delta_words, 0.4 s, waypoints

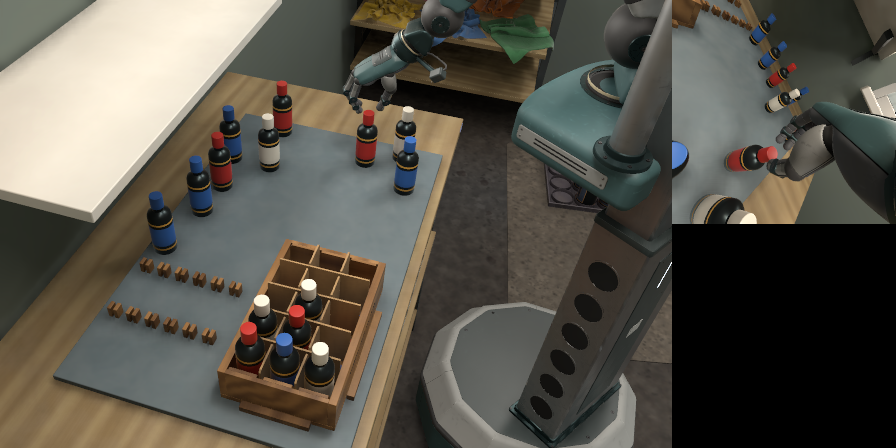R 96 731 1122, 0 98 21, -100 1 -5, 27, tips 15 26 124, 22 68 126, 4 68 125. Base. Camera 1690, 3 69 73, 100 -4 0

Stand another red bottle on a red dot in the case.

R left 1 down 24 close 11t500503500i500492500m500492500 B500500500
